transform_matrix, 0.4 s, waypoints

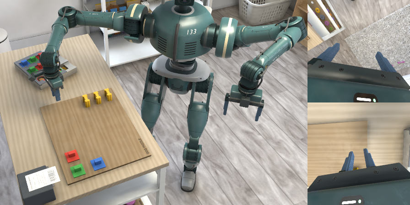R 386 -498 929, -1 0 -100, -65 -76 1, 30. L 441 327 1086, 0 0 -100, 0 100 0, 110. Base. Camera 1539 248 2092, -72 -18 -67, -26 97 2
right matrix: 0.763 -0.646 -0.008 0.386 -0.646 -0.763 -0.002 -0.498 -0.005 0.006 -1.000 0.929; gripper: 0.030
left matrix: -1.000 0.000 0.000 0.441 0.000 1.000 0.001 0.327 0.000 0.001 -1.000 1.086; gripper: 0.110
base: 0.000 0.000 0.000

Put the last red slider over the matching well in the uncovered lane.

right matrix: 0.708 -0.707 -0.007 0.513 -0.707 -0.708 -0.005 -0.415 -0.001 0.008 -1.000 0.928
left matrix: -1.000 0.000 0.000 0.441 0.000 1.000 0.000 0.327 0.000 0.000 -1.000 1.086
